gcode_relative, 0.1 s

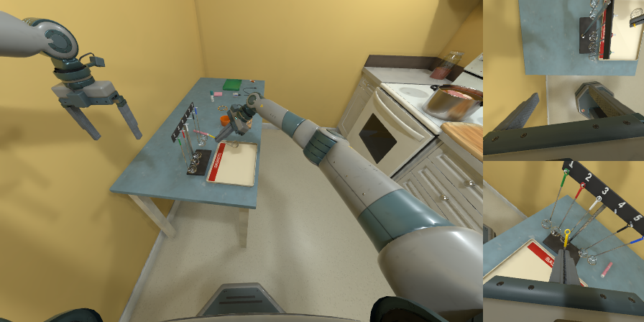R 770 97 185, -3 70 -71, 91 32 28, 3. L 582 403 360, 0 0 -100, 0 -100 0, 128. Camera 137 0 692, 69 -2 -73, -3 -100 0

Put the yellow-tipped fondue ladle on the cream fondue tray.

T1 G91 G1 X-2.4 Y-5.2 Z-5.8 A-3.2 B-1.1 C2.2 S0.5
